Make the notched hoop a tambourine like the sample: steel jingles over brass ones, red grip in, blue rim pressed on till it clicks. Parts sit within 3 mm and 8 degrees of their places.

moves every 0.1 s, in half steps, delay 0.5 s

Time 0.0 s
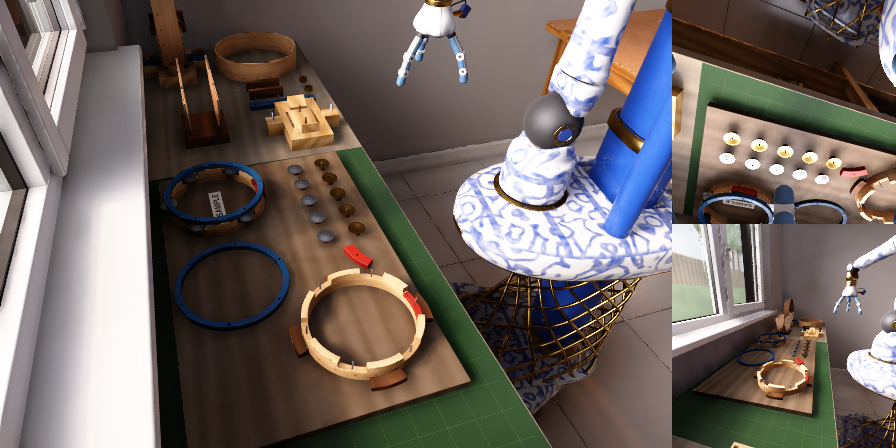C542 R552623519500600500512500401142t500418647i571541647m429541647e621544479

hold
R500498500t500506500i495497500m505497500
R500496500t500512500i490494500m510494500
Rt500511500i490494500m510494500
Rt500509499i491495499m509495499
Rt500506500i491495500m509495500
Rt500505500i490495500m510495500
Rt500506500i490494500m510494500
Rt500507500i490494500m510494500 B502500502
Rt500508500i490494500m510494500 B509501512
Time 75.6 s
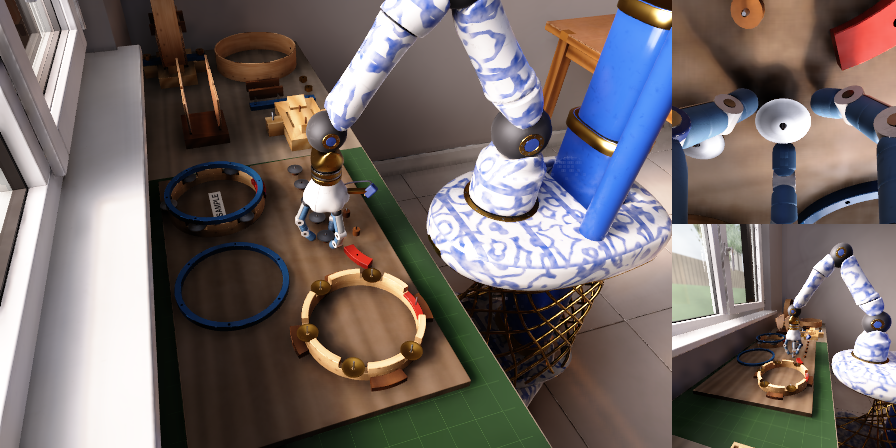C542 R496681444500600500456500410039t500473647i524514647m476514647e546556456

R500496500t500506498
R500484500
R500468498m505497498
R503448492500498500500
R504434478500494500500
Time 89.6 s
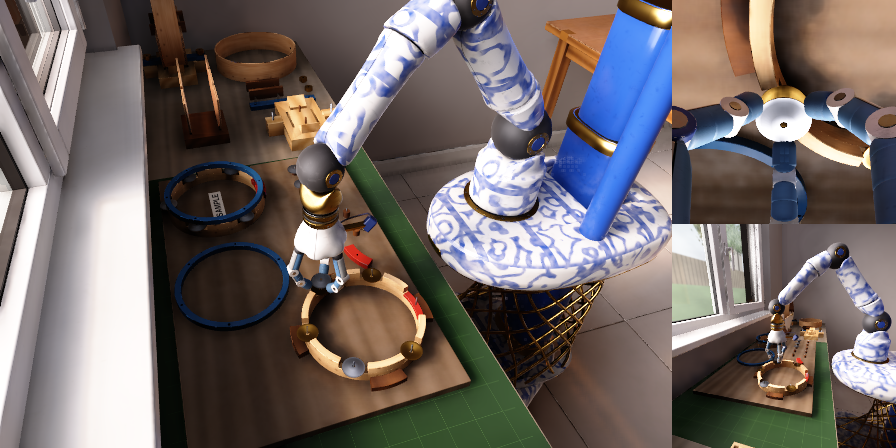C542 R494674405500600500481500402032t500476646i521512647m479513647e545559442

R500514500
hold
hold
Rt500503499i496498499m504497498
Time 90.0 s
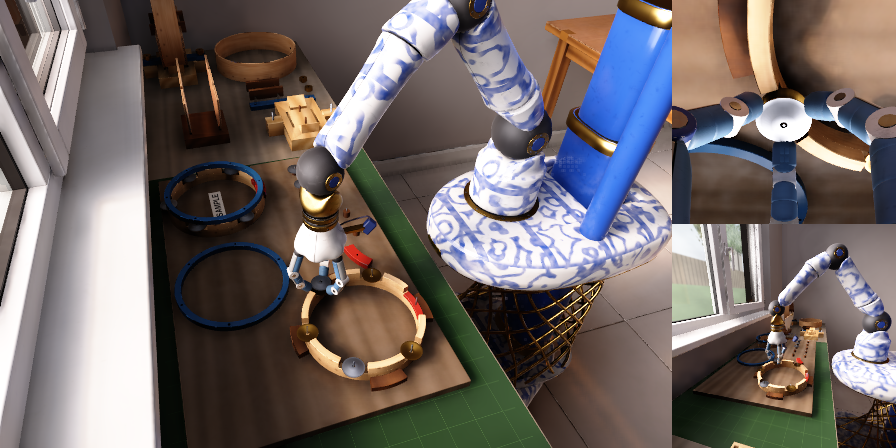C542 R494676405500600500481500402032t500476646i521512647m479513647e544560441

R500498500t500501500i499499500m501499500
R500496500t500499500i501500500m499500500
R500492500t500499500i501501500m499501500
R500476502t500498500i502501500m498501500
R499460506500502500500t500498500m498501500
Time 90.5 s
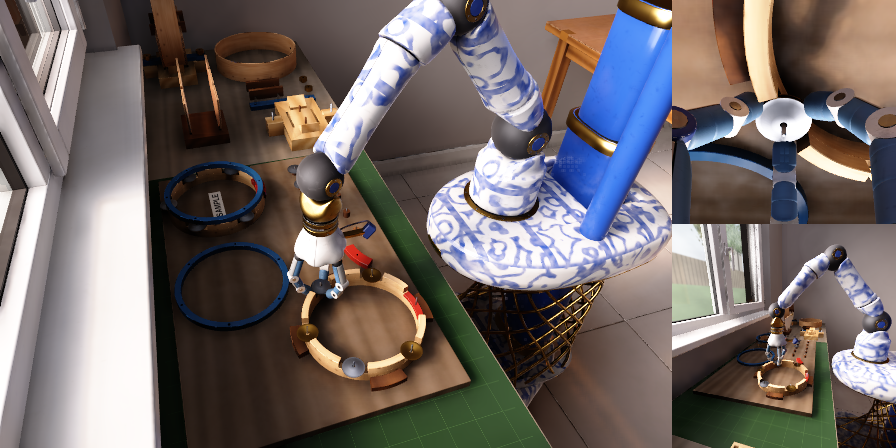C542 R494678405500600500481500402032t500476646i521512647m479513647e543561441

R497454528500508500500t500495500i505503500m495503500
R494458554500516500500
R490474573500526500500m497502499
R489490583500534498500
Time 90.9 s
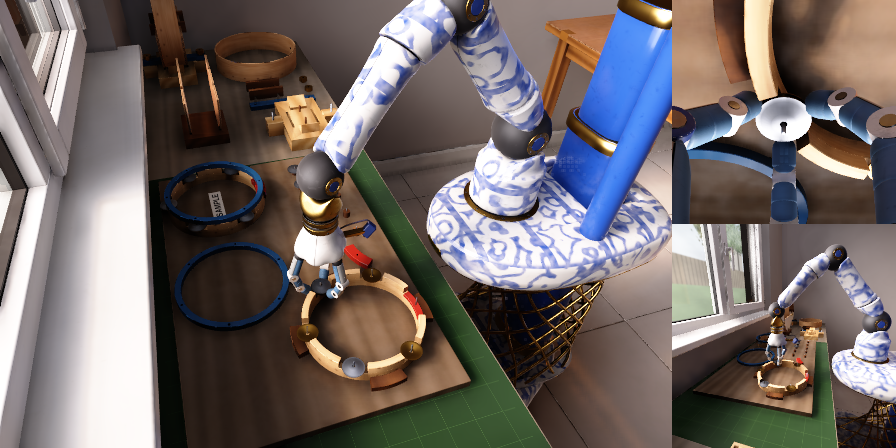C542 R494677405500600500481500402035t500474647i522512647m478513647e544560441

R487498587500536498500t500499500
R489500587500538500500
R489500587502538500500
R489500587502536500500
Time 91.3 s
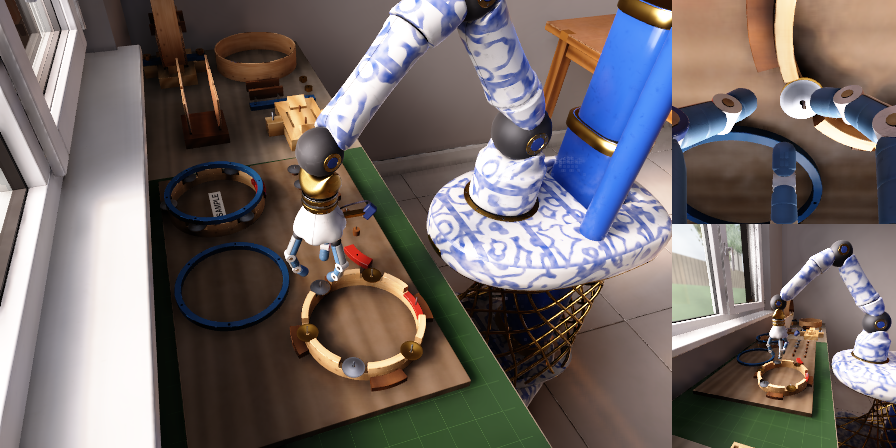C542 R494668411500600500475500403044t500470647i526515647m474515647e549556446

R487500587500536500500
R489500587500538500500
R489500587500538500500
R489502585502536500500
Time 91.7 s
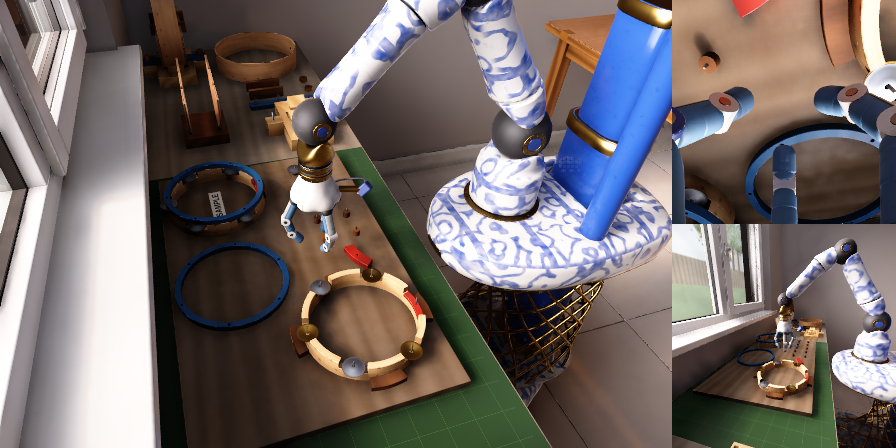C542 R491667429500600499450499413047t500469647i527516647m473516646e551553452

R489512583502538500500
R489526581500538500500
R491542569500534500500
R492552553502530500500
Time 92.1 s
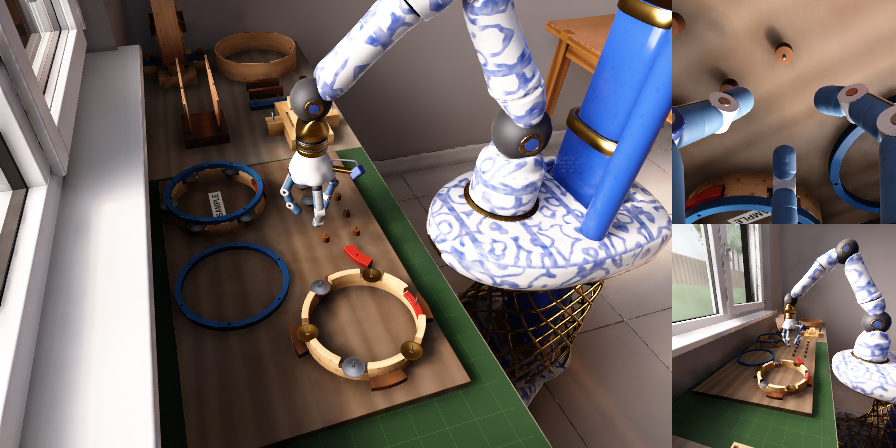C542 R489667448500600500428500430047t500468647i527516647m473516646e551553457

R495550530502520500500
R499542512
R500524504
hold
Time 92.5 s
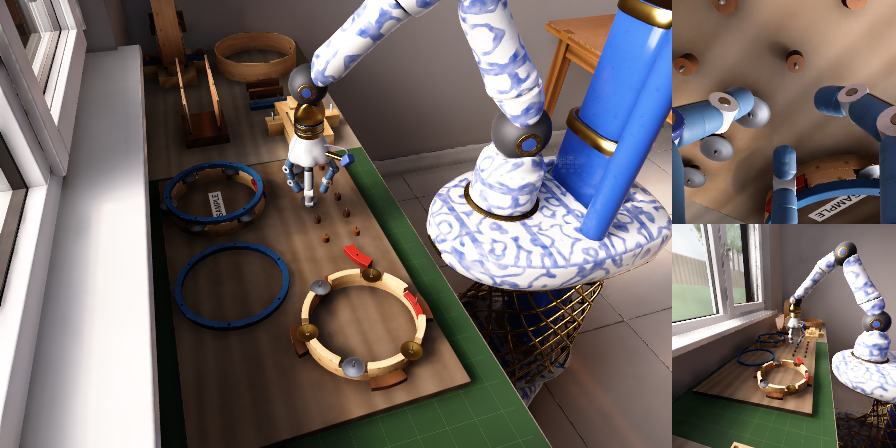C542 R487670466500600500412500453047t500468647i527516647m473516646e548554462

hold
hold
hold
Rt500503500i496498499m502499500
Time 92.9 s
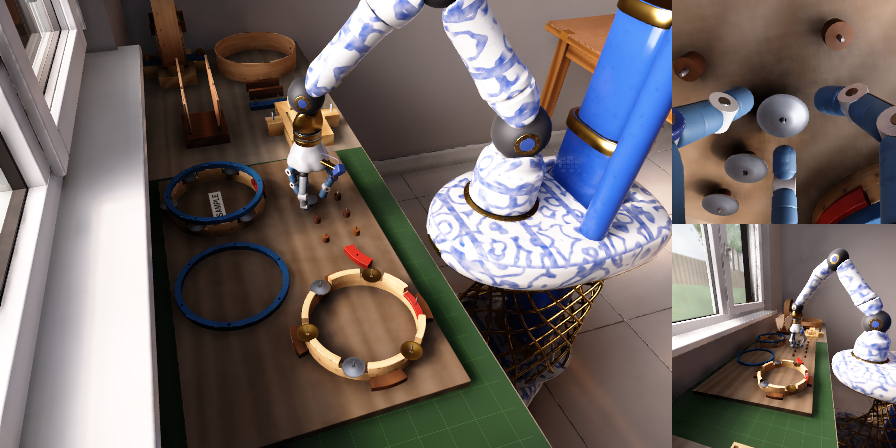C542 R486680474500600500406500467047t500468647i527516647m473516646e541559465

Rt500505500i494497499m504497500
Rt500505500
Rt500505500i496498500m504498500
Rt500505500i496498500m504498500
Rt500505500i496498500m504498500
Rt500501500i500499500m500499500
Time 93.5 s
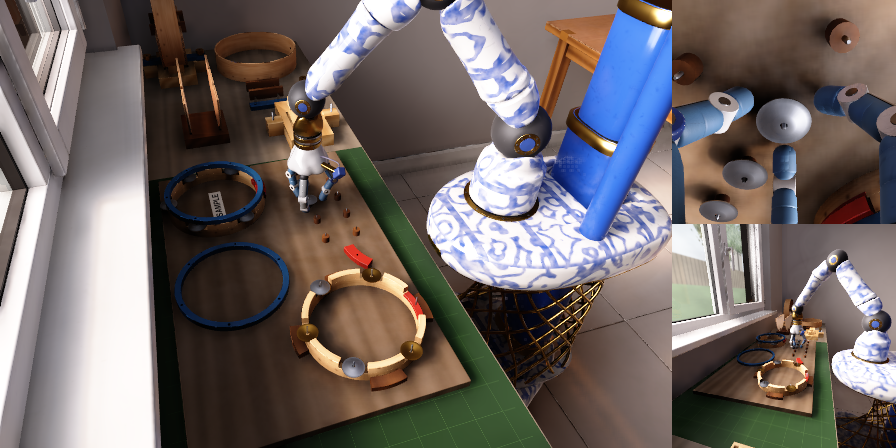C542 R486681474500600500406500467046t500469647i527515647m473516646e541559465

Rt500504498i496497498m504498498
R500496500
R500482500t500505498i495497498m505497498
R502462498
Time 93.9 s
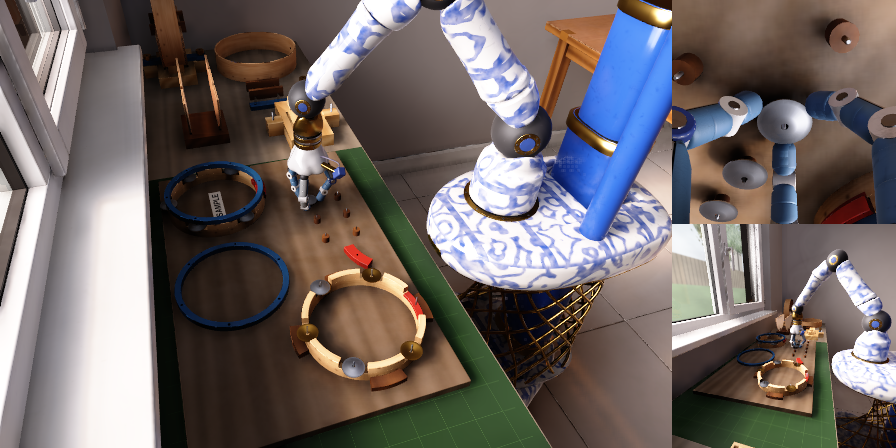C542 R486681474500600500406500467034t500475647i521512647m478513647e541559465

R507442487
R517430470
R532440441
R547460417
R552480405
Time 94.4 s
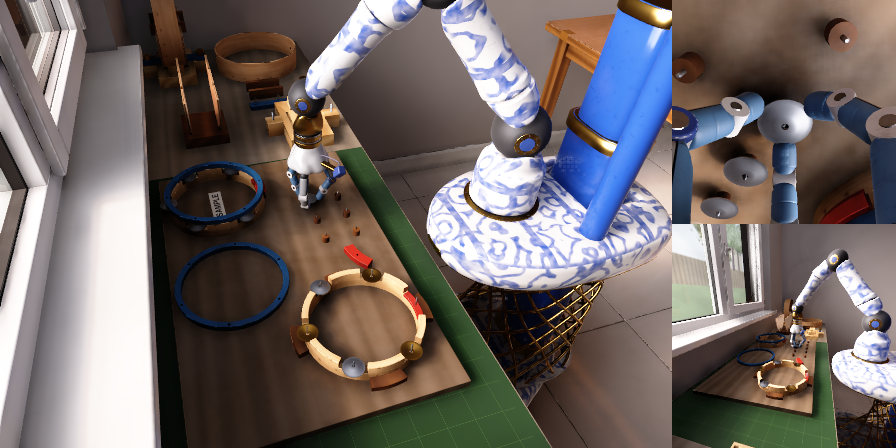C542 R486680474500600500406500467032t500476647i521512646m478513646e542558464

R555492401
R555498399
R555498401
R555500401
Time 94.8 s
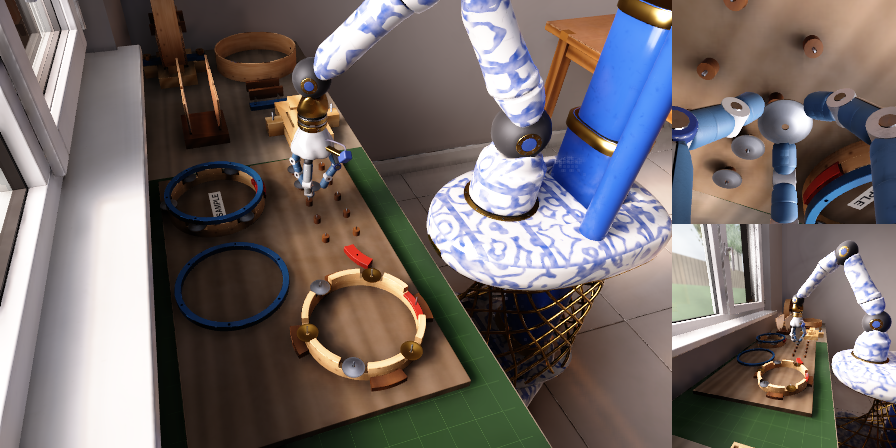C542 R490667467500600500406500467032t500476647i521512646m478513646e552552462

R555500401
R552500405
R550500413
R540500430
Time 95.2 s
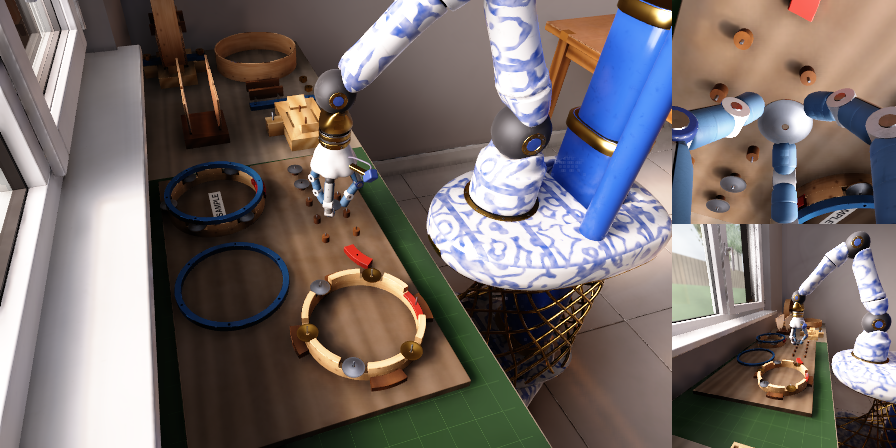C542 R501664446499600501406500467032t500476646i521512646m478513646e562548456

R530500449
R515500473t500504499i494498498m504497499
hold
hold
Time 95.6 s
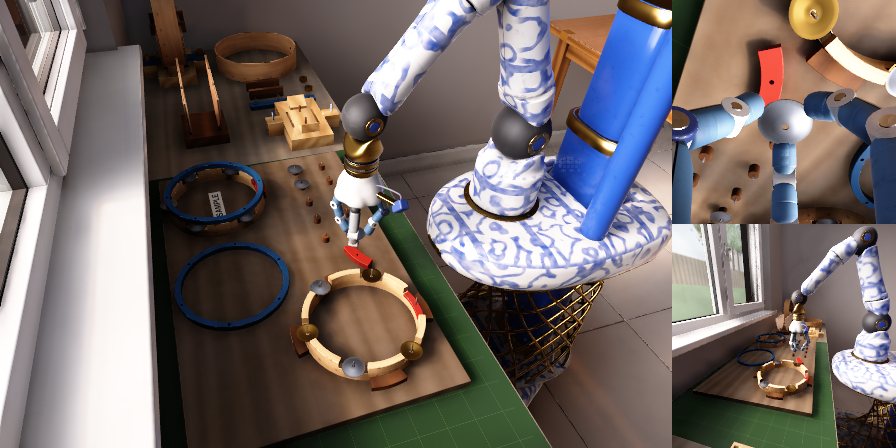C542 R513664425499600501406500467032t500476646i521512646m478513646e567547451

hold
R502516498
R504534498
R504536498
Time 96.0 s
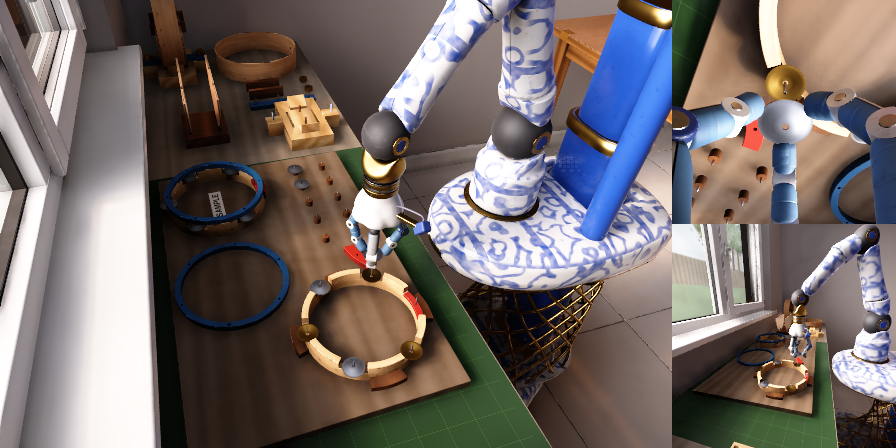C542 R519664413500600501406500467032t500476647i521512646m478513646e568547448

R502530500498500500500
R500522500
R500514502
R500506502i496497499m506498499
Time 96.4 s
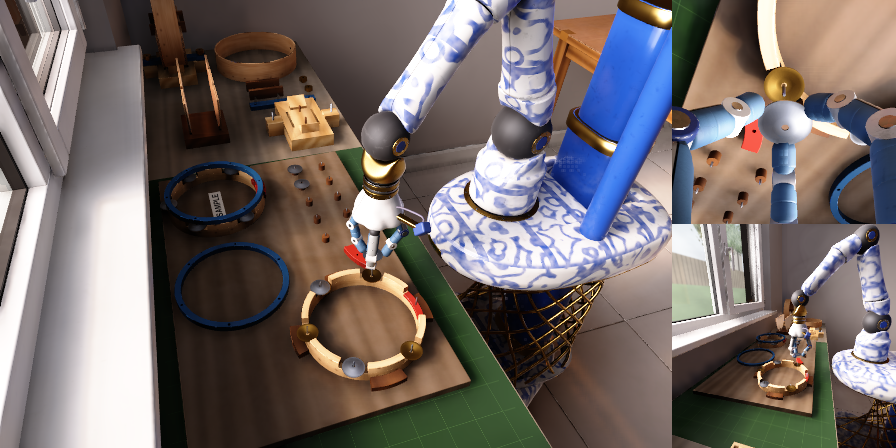C542 R519665413500600500406500467032t500477647i520513646m478513647e568547448

hold
hold
hold
hold
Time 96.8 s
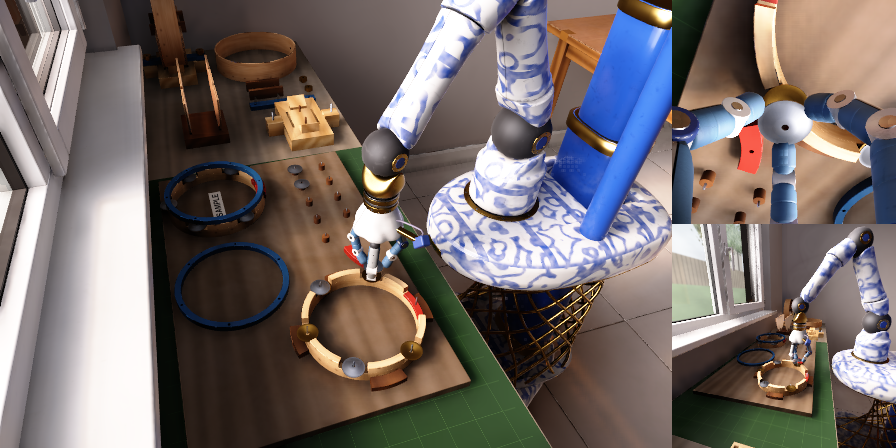C542 R520672413500600500406500467032t500477647i520513646m478513647e564549445

hold
hold
Ri495497498m505496498
hold
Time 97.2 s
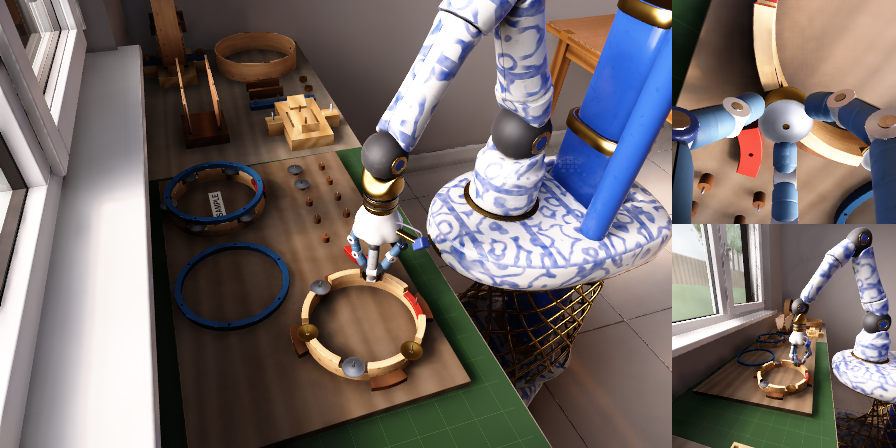C542 R520673413500600500406500467032t500477647i521512647m478513647e563549445

hold
R500502500
hold
R498504500
hold
R498504502
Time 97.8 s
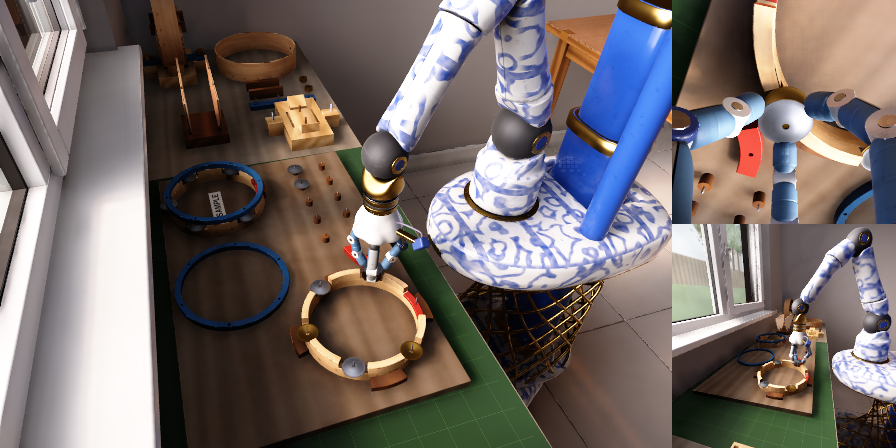C542 R520673413500600500406500467032t500477647i521512647m478513647e563549445

R500506502
R500508500
R500512500
R500516500
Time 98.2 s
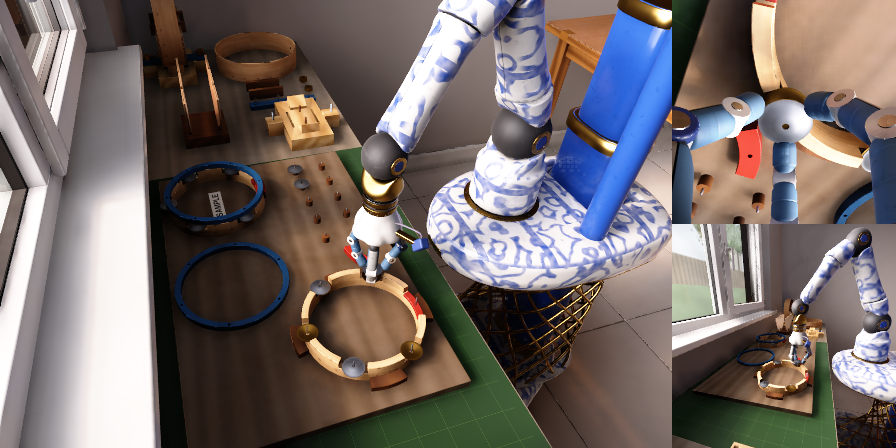C542 R519674413500600500406500467032t500477647i521512647m478513647e563549445

R500516500
hold
hold
hold
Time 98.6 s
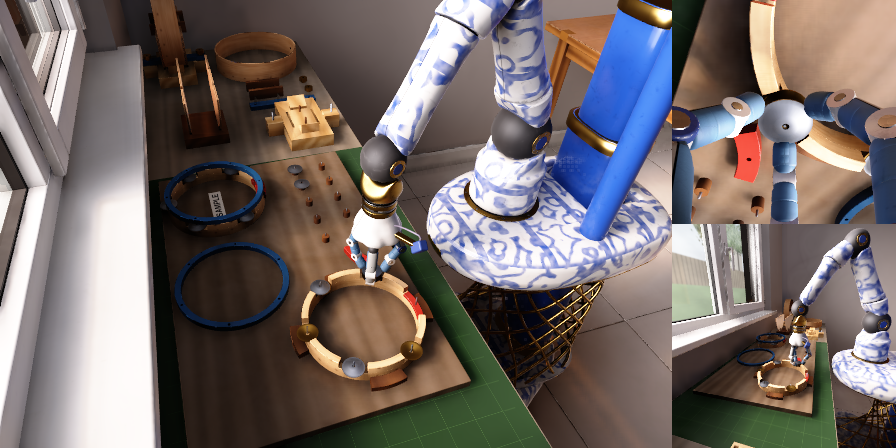C542 R519675413500600500406500467032t500477647i521512647m478513647e562550444

hold
Rt500502500i497499499m503498499
R500498500t500501500i499500500m501500500
R500496500t500499500i501500500m499501500
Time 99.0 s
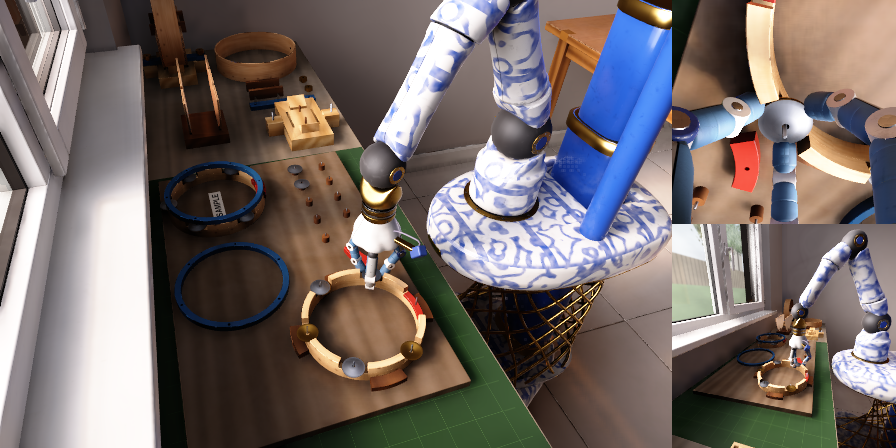C542 R519678413500600500406500467032t500477647i521512647m478513647e560551443

R500492500t500498500i502501500m499501500
R500476502t500498500i502501500m498501500
R497460506t500497500i502502500m497501500
R487454529t500494500i505503500m495502500
R472458555t500495499m496502499
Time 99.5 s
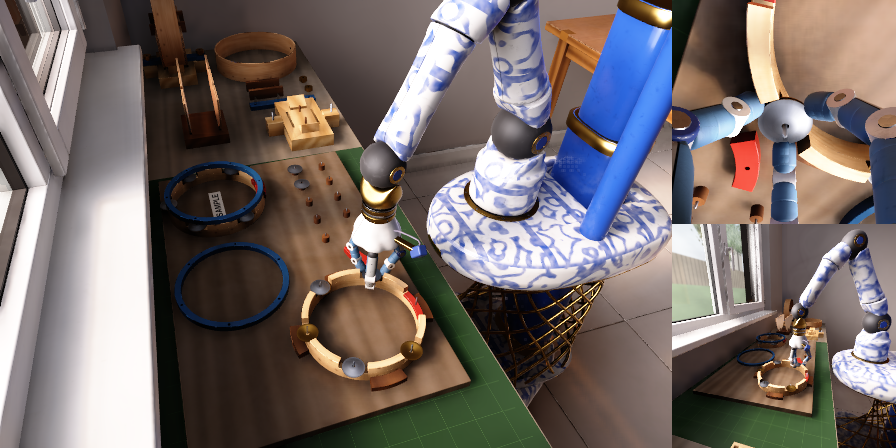C542 R519678413500600500406500467033t500476647i521512647m478513647e560551443

R459474578m498501499
R452492591
R450500595502500500500
R449500599
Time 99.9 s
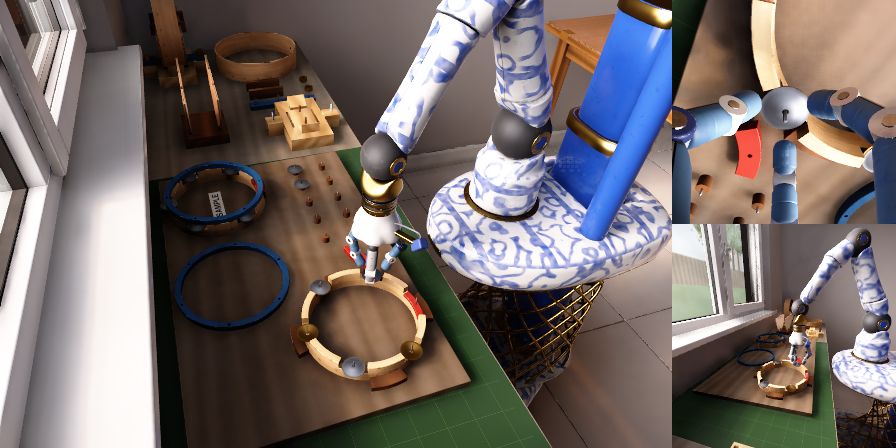C542 R519673414500600500406500467038t500473647i523513647m476514647e563549445

R449500597
R449500597
R447500597
R449500597
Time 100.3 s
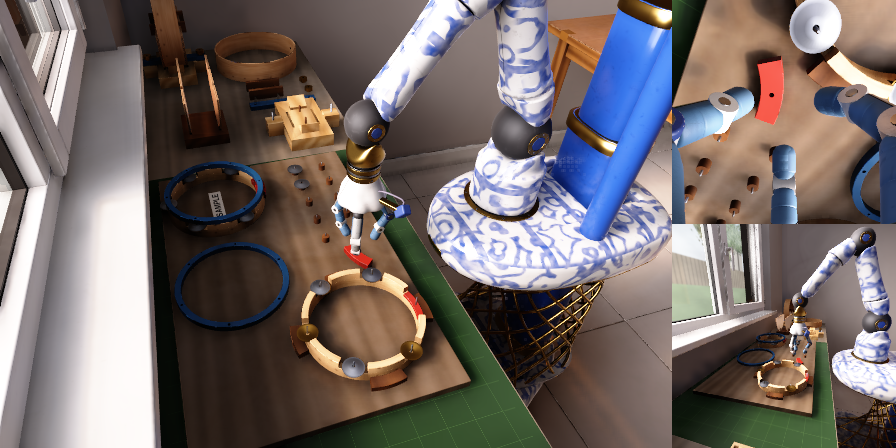C542 R511667429500600499406500467047t500469646i527516647m473516647e565547452

R449500597
R449500597
R450510595
R452524589
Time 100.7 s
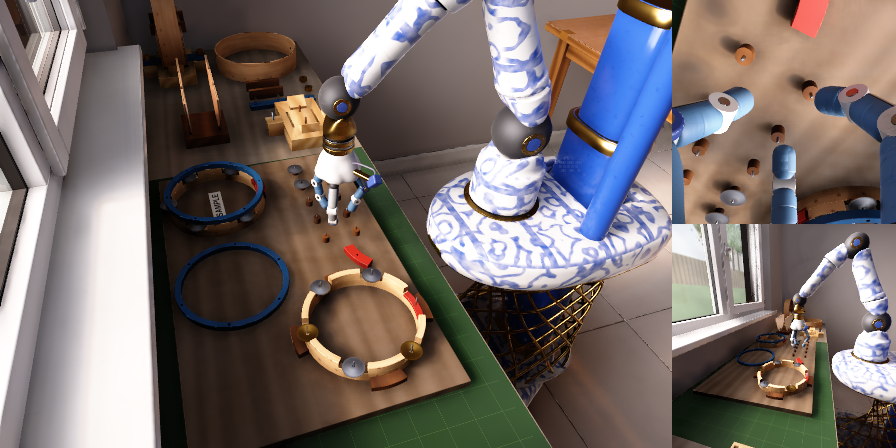C542 R500667450500600499406500467047t500469646i527516647m473516646e560549457

R462542574
R472556555
R485554531e461530510
R495542512
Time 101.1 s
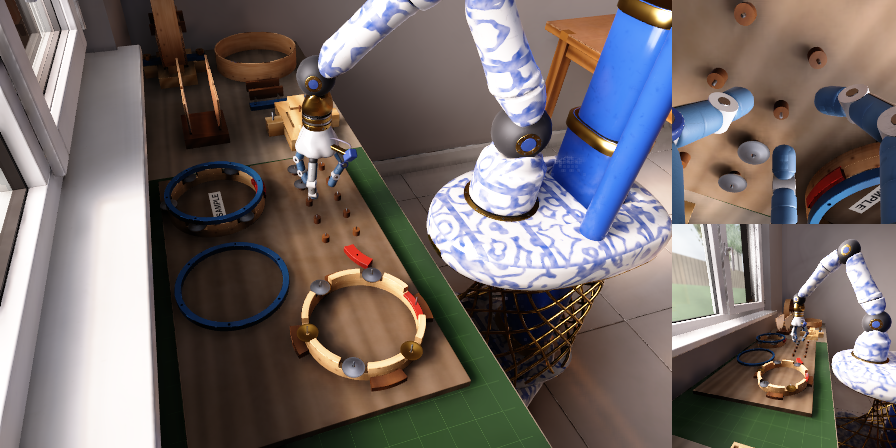C542 R490667471500600499406500467047t500469646i527516647m473516646e551552464

R498522500
hold
R500500498
hold
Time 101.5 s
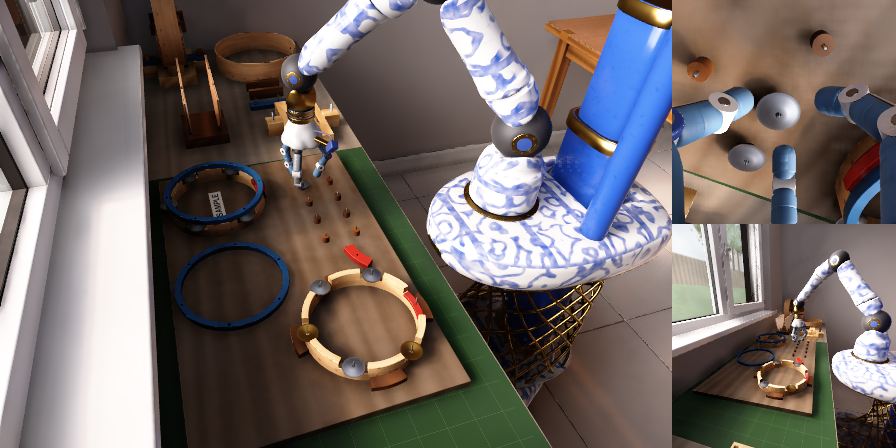C542 R481676488501600499406500467047t500469646i527516647m473516646e540560471

Rt500502500i497498499m502499500
Rt500504500i495497499m504498500
Rt500504500i495497500
Rt500504500i496498500m504498500
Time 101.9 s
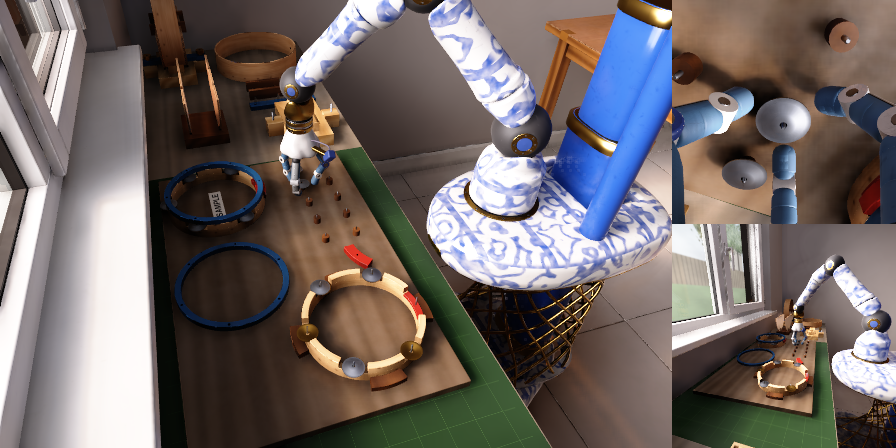C542 R480681489500600500406500467047t500469646i527516647m473516646e537563471

Rt500504500i496498500m504498500
Rt500504500i496497500m504498500
Rt500504500i496497500m504497500
Rt500502500i497498499m503498499
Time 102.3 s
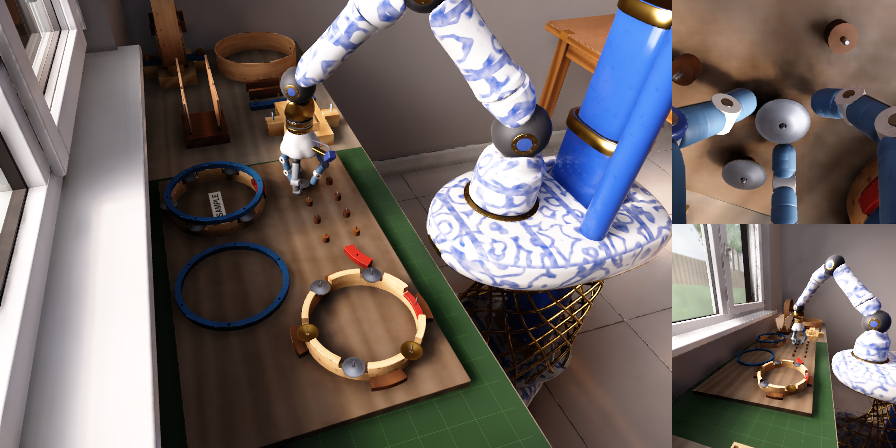C542 R480681489500600500406500467041t500471646i524514646m475515646e537563471

R500498500t500502499i496498498m504497498
R500484500
R500464498m504498498
R501444490
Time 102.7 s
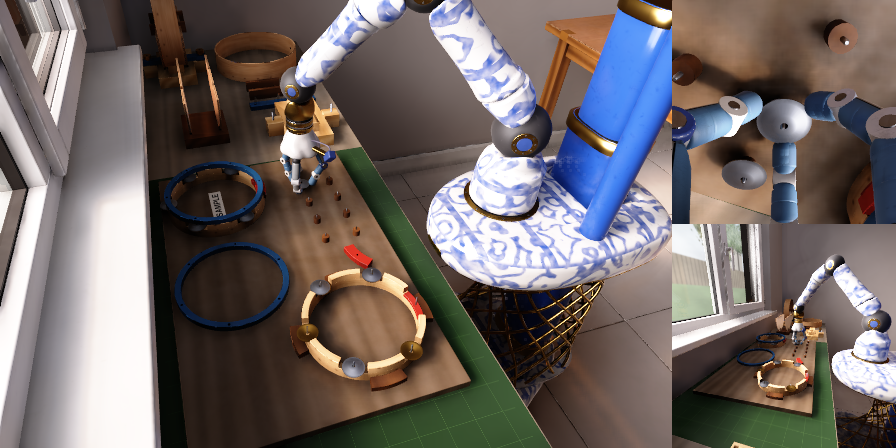C542 R480681489500600500406500467034t500475647i521512647m478513647e537563471

R503434474
R506442442
R507458414
R509476400
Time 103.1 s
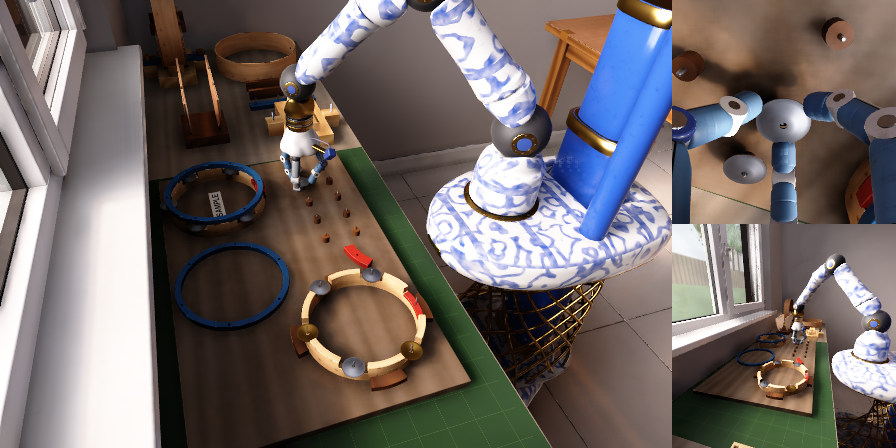C542 R480679489500600500406500467033t500475647i520512647m478512647e538562471

R509488394
R509494394
R509498392
R509500394
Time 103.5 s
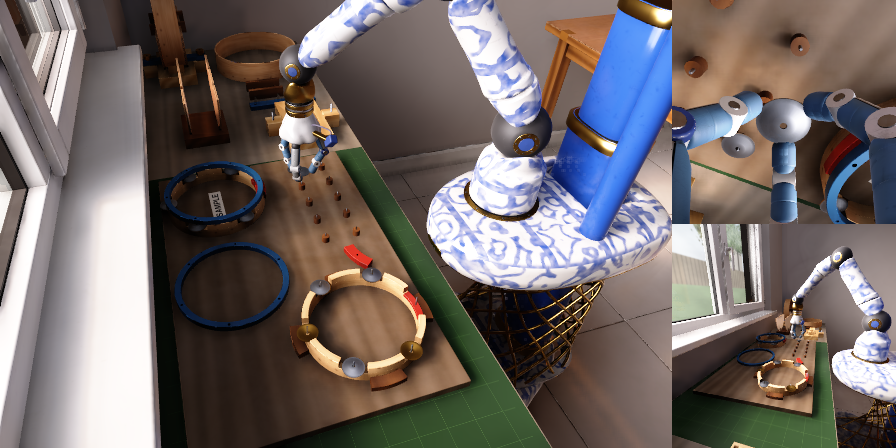C542 R481667480500600500406500467033t500475647i520512647m478512646e545556467

R509500394
R509500392
R509500392
R509500394
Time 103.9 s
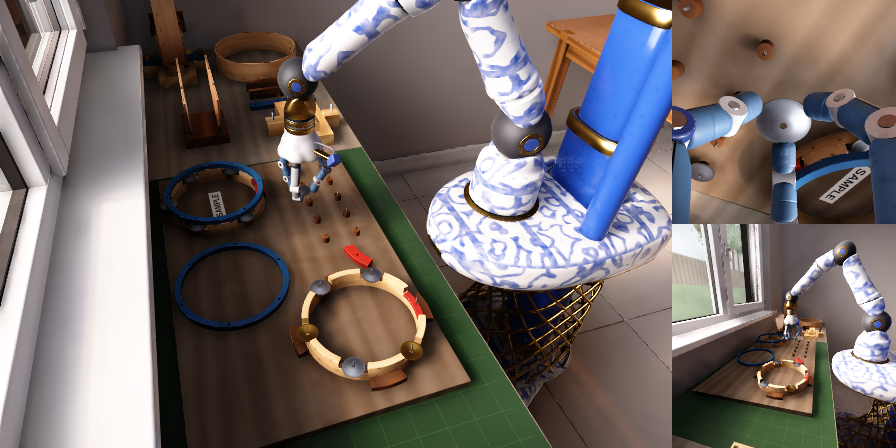C542 R483664457500600500406500467033t500475647i520512647m478512646e549554458

R509500394
R509500392
R509500394
R509498394
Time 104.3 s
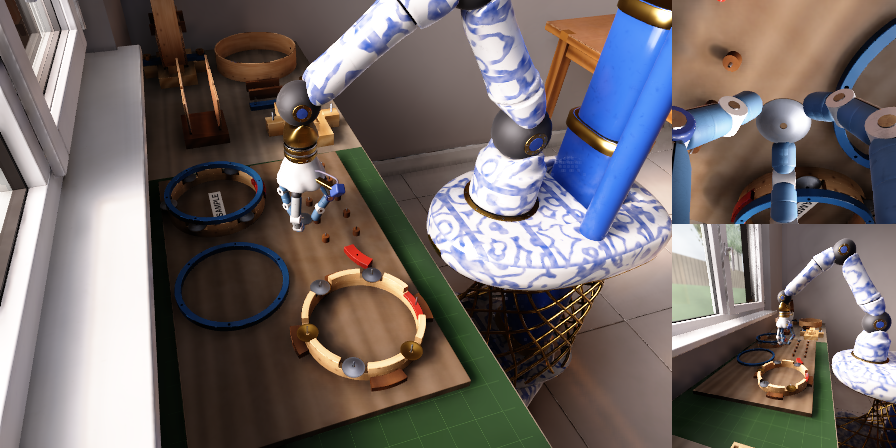C542 R485664434500600501406500467033t500475647i520512647m478512646e550554450

R509500394
R509500400
R508500408
R506500428
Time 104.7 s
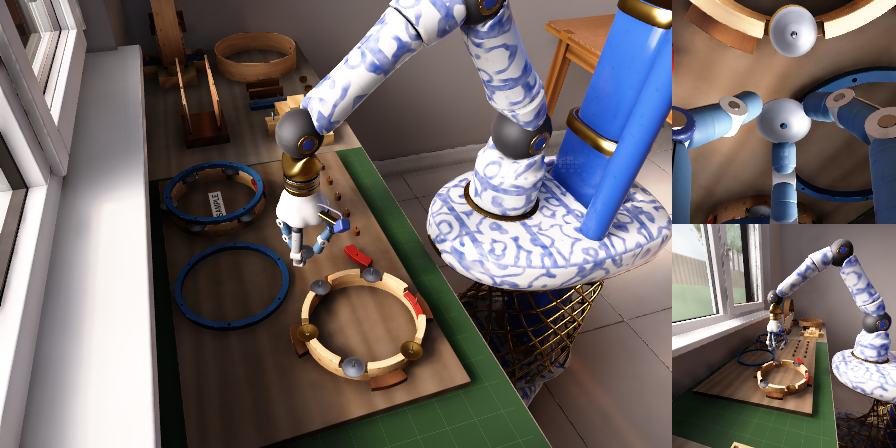C542 R487664411500600501406500467033t500475647i520512647m478512646e549557441

R506500448
R503498472
hold
hold
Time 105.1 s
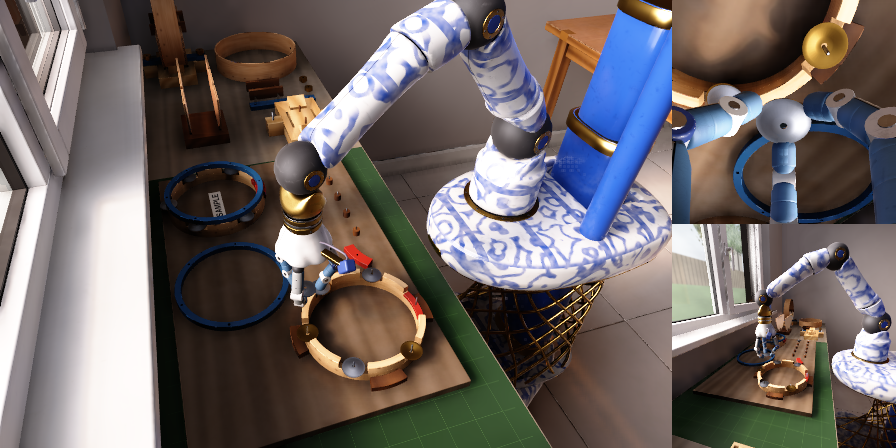C542 R488664389500600501406500467033t500475647i520512647m478512646e547562431

hold
hold
R502518498
R502536496
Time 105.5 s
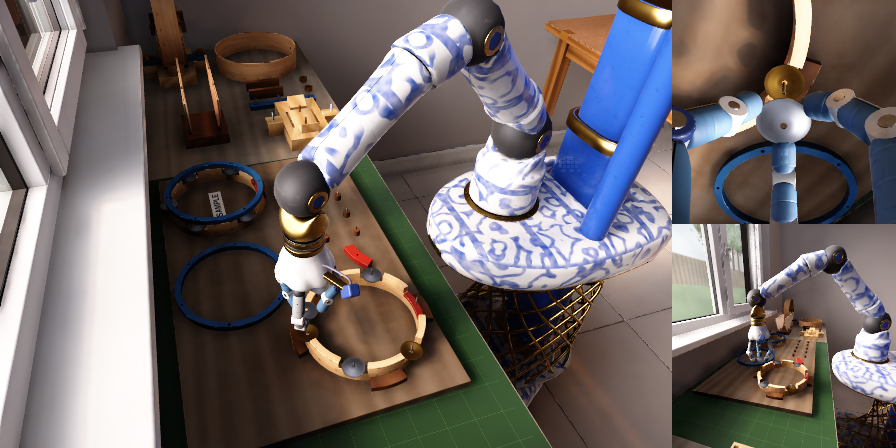C542 R489664379500600501406500467033t500475647i520512647m478512646e546566425

R502538498
R500530500
R500522500t500503498m503498499
R500514500
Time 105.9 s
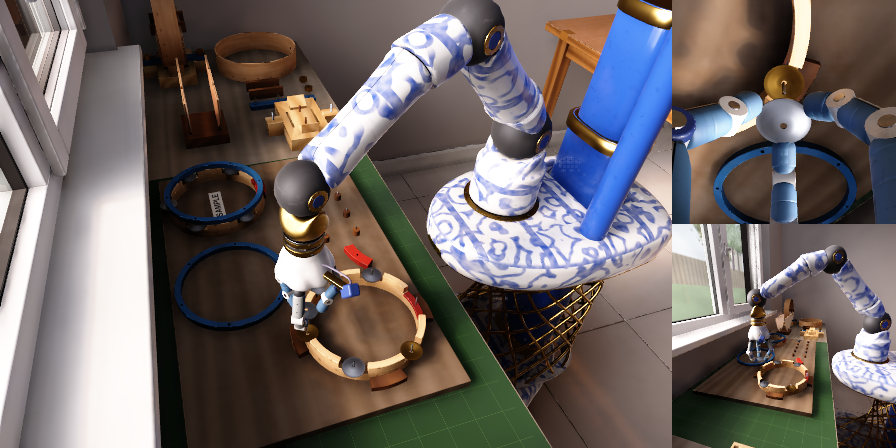C542 R489664379500600500406500467033t500475647i520512647m478512646e546566425

hold
hold
hold
hold
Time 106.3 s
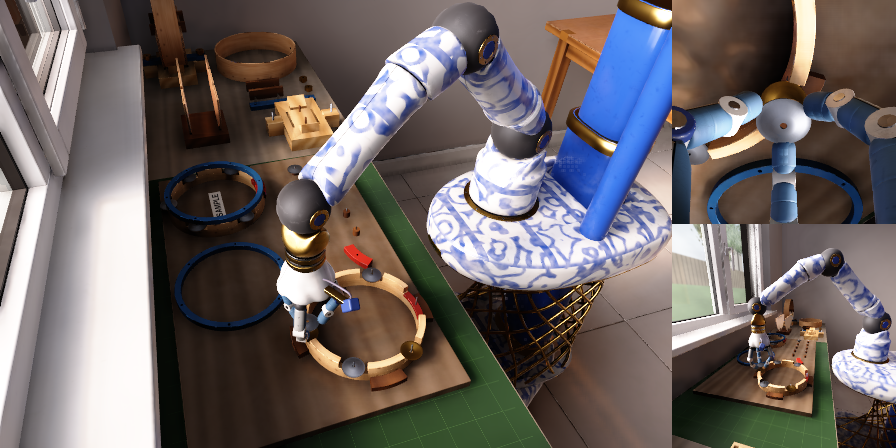C542 R490672379500600500406500467033t500475647i520512647m478512646e544568423

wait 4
R500502502
R500504502
R500504502
R500504500
R498504500
R498504502
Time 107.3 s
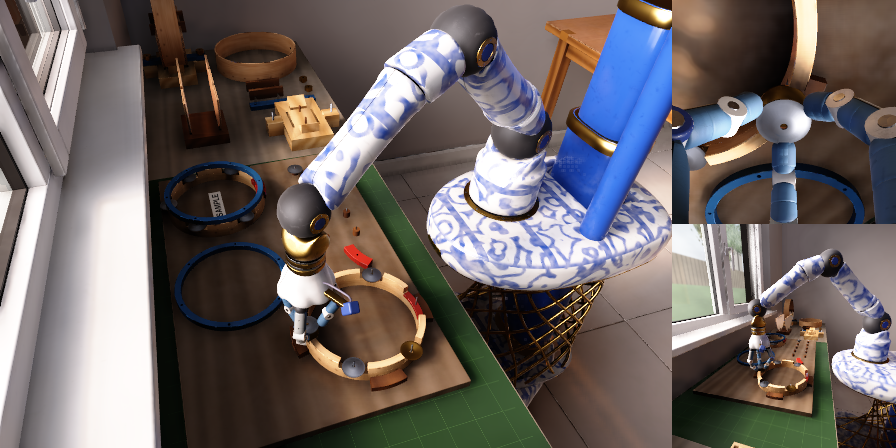C542 R490673379500600500406500467033t500475646i520512647m478512646e544569423

R500506502
R502510500
R500516500
R500518500
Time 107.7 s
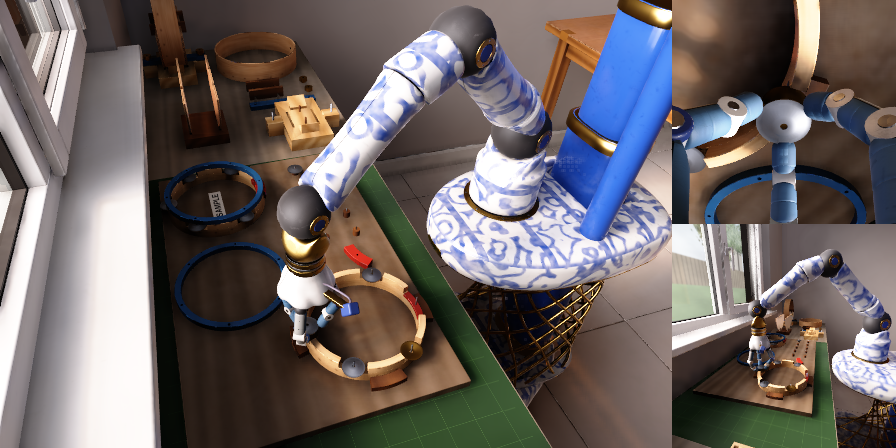C542 R489674379500600500406500467033t500475646i520512647m478512646e544569423

R500512500
hold
hold
R500500500t500502500i497498499m503498499
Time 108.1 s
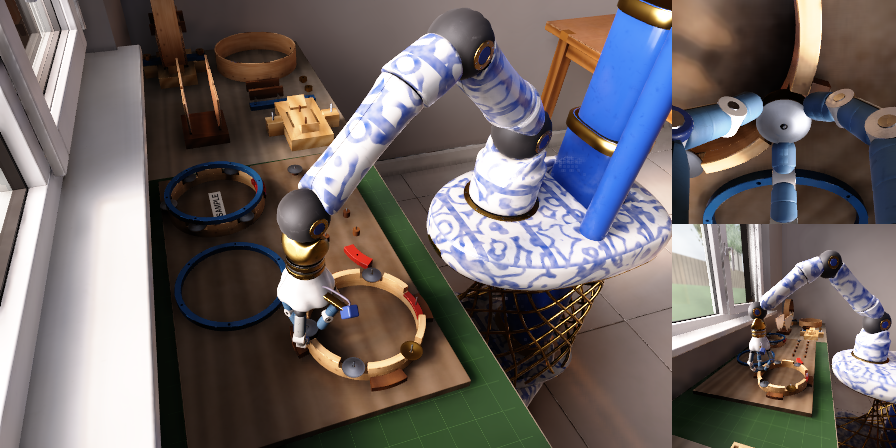C542 R489676379500600500406500467033t500475646i520512647m478512646e543570423

R500498500t500501500i499499500m501499500
R500496500t500499500i501500500m499500500
R500492500t500499500i501501500m499501500
R500476500t500498500i502501500m498501500
R499458508t500497500i502501500m498501500
